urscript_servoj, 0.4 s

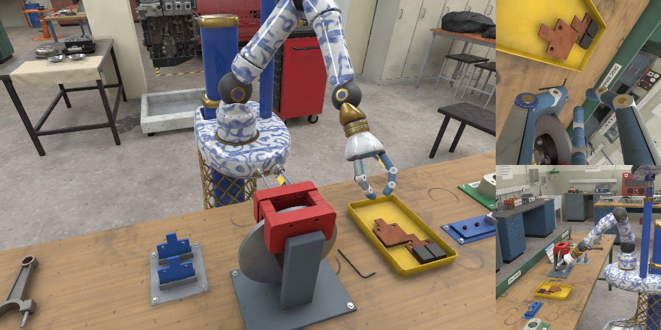R joints -85 33 -56 126 2 -3 43, 522 232 153, 70 4 -71, 71 -4 70, 31, tips 0 -27 147, 19 11 147, -19 11 147. Torso joints 521. Base. Camera 956 -216 608, -79 23 -56, 28 96 -1
servoj([-1.4820, 0.5743, -0.9744, 2.1938, 0.0290, -0.0455, 0.7455])
rq_move(199)
set_thumb([0.000, -0.027, 0.147])
set_index([0.019, 0.011, 0.147])
set_middle([-0.019, 0.011, 0.147])
set_torso([0.521])
set_base([0.000, 0.000, 0.0000])

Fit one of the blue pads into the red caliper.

servoj([-0.8690, 0.2454, -0.5516, 1.9995, 0.0135, 0.3477, 0.3907])
rq_move(232)
set_thumb([0.000, -0.015, 0.143])
set_index([0.007, 0.004, 0.141])
set_middle([-0.006, 0.004, 0.141])
set_base([0.000, 0.000, 0.0001])
